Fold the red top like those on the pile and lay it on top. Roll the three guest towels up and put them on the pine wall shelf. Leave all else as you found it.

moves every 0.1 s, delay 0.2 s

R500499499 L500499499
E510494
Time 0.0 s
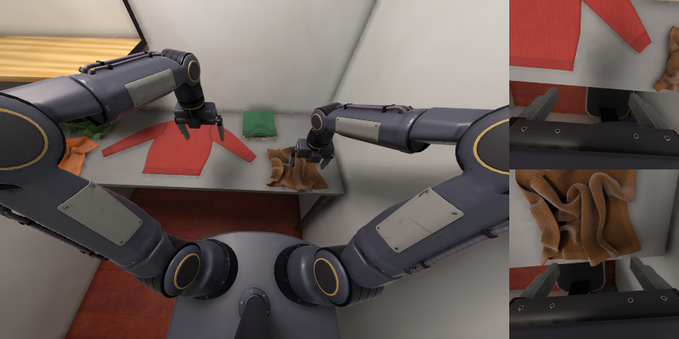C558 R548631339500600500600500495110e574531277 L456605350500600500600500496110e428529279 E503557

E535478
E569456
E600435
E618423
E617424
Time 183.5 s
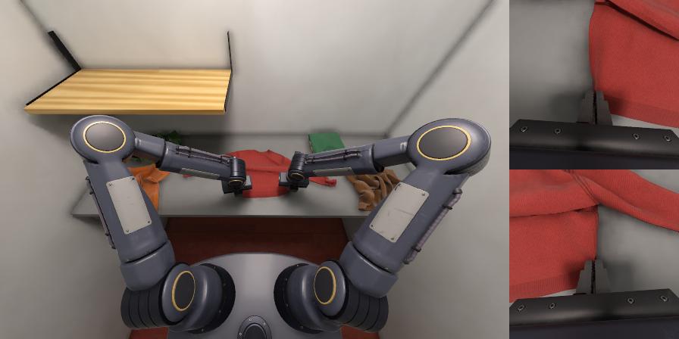C552 R537659348502597525600500492002e584549300 L480659343495597525598500520003e423555311 E500552

R500500487498498500500 L498500492498505500500
R499500486497498500500e504501498 L498500491498505499500
R499500485497498500500e504500498 L497500491498505499500
R499500485498498500500e502499497 L496500490498505500500
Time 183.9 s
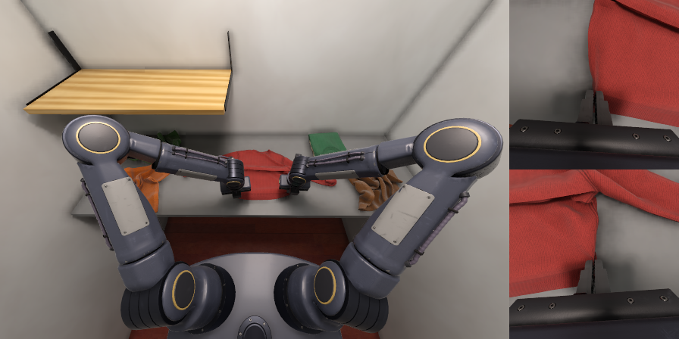C552 R537659343501597523600500494002e584548298 L479659340497597523599500514003e421555309 E500552

R498500484498498500500e501497496 L496500489498505500500
R498500483498498500500e500498496 L496500488498505500500
R498500482498498500500e500497496 L496500486498505500500
R498500482498498500500e500497496 L496500486498505500500
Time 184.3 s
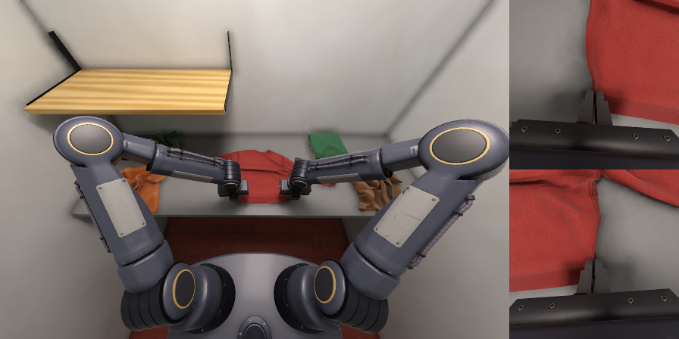C552 R536659338501598521600500496002e585547296 L478659337498598521600500508003e418554308 E500552

R498500481498498500500e500497496 L496501486498505500500
R498500481498498500500 L495501486498504500500
R499501487 L496500490499503500500
hold
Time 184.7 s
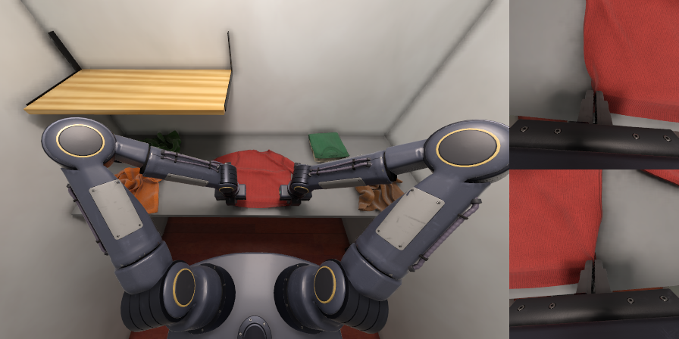C552 R536659330500598518600500499002e585546294 L476659331500598517600500501003e416553306 E500552

L500500499
hold
hold
hold
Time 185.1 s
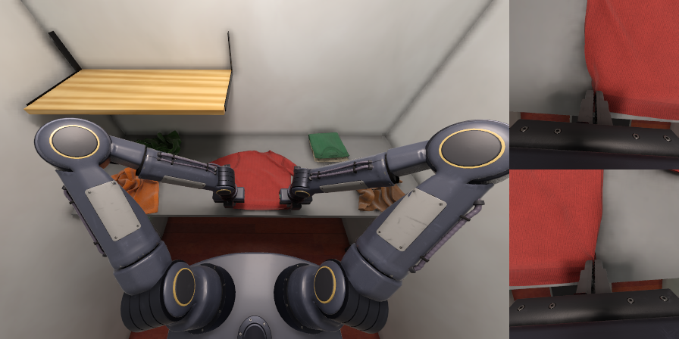C552 R536659329500599517600500500002e585546294 L476659330500599517600500499003e416553305 E500552

hold
R500501499 L500501499
R500502499 L500502499
R500503499 L500503499
R500503499500500500522 L500503500500500500521
hold
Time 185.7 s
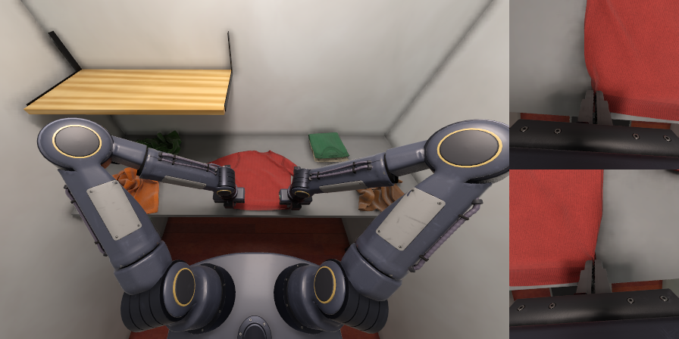C552 R536660329500599517600500500002e585546295 L476660330500599517600500499003e416553306 E500552

hold
hold
hold
hold
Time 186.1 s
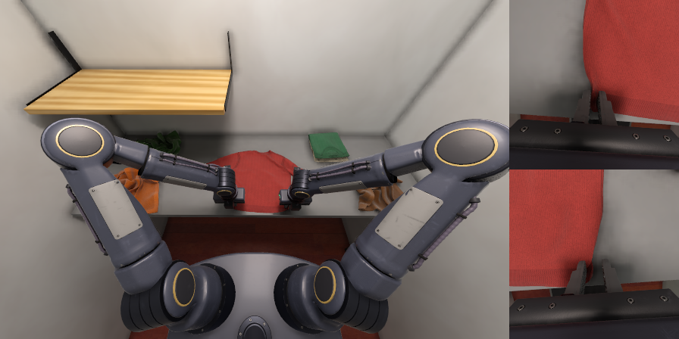C552 R536661328500599517600500500024e585546295 L476661330500599517600500500024e416554306 E500552

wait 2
R500498500 L499498499
R503492499 L497492499
R505485499 L495486499
R506482499 L494483499
R506484499 L493484499
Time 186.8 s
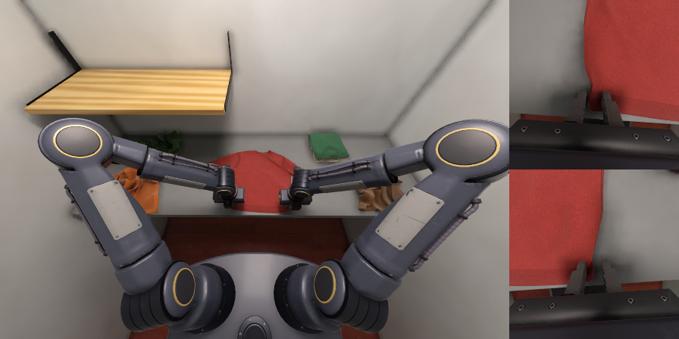C552 R537658328500599517600500500024e585545292 L475658330500599517600500499024e415552304 E500552

R505487499 L494486499e492495488
R505490500501499500500 L495490500501501500500
R504493504504495501500 L497494504503505499500
R503496509507491501503 L498496509506510498503
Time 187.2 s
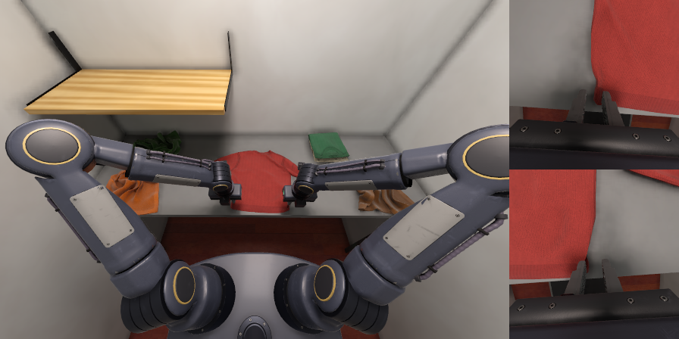C552 R539652329500598517600500500024e586542286 L472652330500598517600500499024e412549298 E500552

R502497517508489502500 L499496515509513497500
R502497524509489502504 L499497522510514497504
R502497531509489502500 L500497528509514497500
R502497535509489502500e510510508 L500497533509514497506
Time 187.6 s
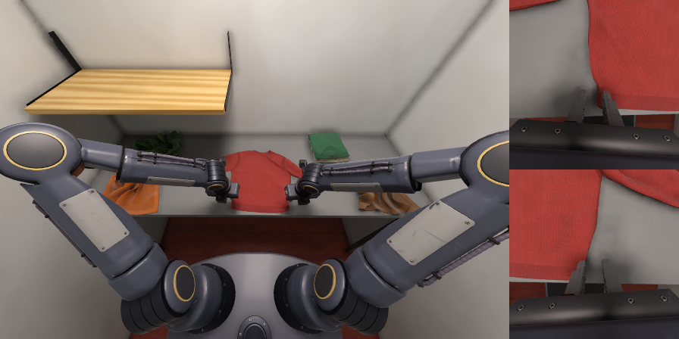C552 R540651334495597526599502512028e588541283 L472651335506596526599498485024e410548295 E500552

R502497538509489502500 L500497536509514497500
R501497540510489502500 L500497539509514498500e488516509
R501498540509489502500 L500498539509513498500
R500498538509489502504 L501498537509513497500
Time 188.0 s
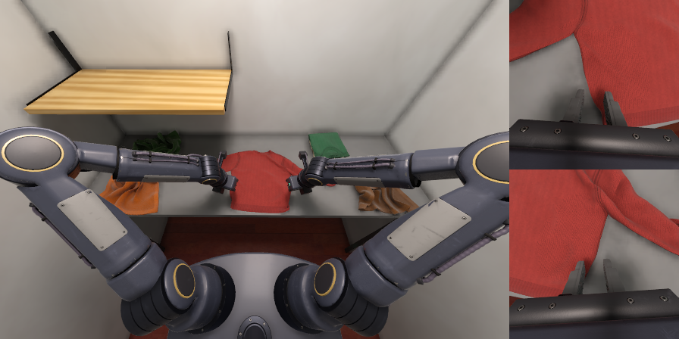C552 R541650349487592536596502528028e592546287 L472650349516592535594497465030e405553297 E500552

R500497535509489502500 L501497535509513497500
R499497532509490502500 L502497532508513497503
R499498529507490503500 L502498530506513497500
R498499525504490502500 L502499527504512498500
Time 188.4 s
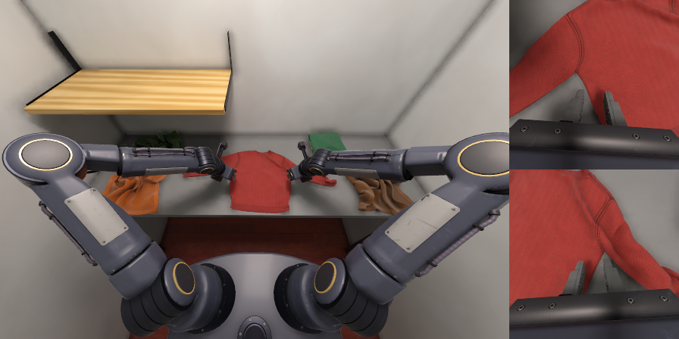C552 R541650366477586546590500545032e596552292 L472650366528586542584499446030e401560301 E500552

R498500524502490502500 L502500526503512498500
R497501523502491501500 L503501526502512498500e489534515
R498502522502491501500 L503502525501512498500e491536516
R497501521502490501500 L503502524502512499500e495534516
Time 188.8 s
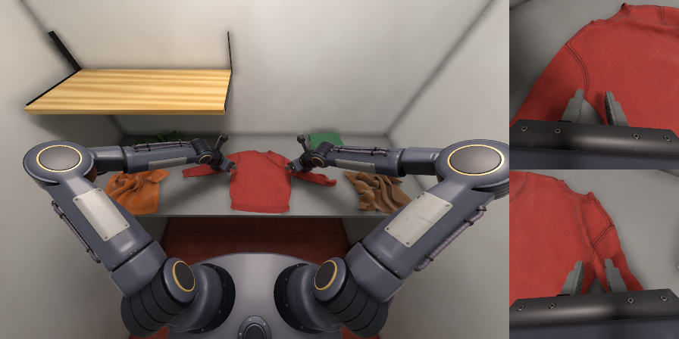C552 R540650375469584545583500555032e602562298 L473650376537584540575499434033e396571306 E500552

R497502521502490502500 L503502525502512499500
R496503521502491502500e510534514 L504503525502512499500
R495503521502491502500 L505503525502512498500
R495504519502491501500 L505503524502512498500
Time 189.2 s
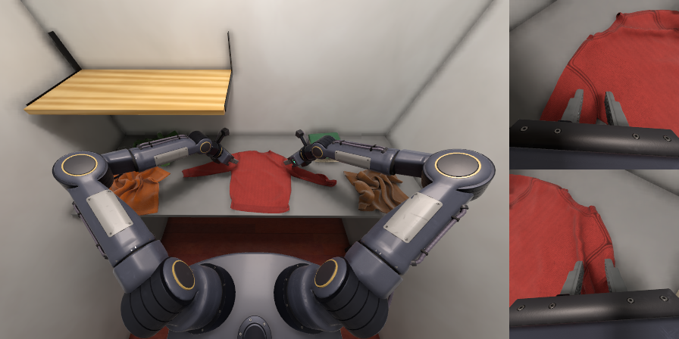C552 R539651384462582543575500566032e606574303 L474651387545582535563499422033e395585312 E500552

R495504518502490501500 L504503523502511498500
R494504518502490501500 L504505524502512499500
R495505518502490502500 L505505524502512499500
R495504516502491501500 L505505521501511498500
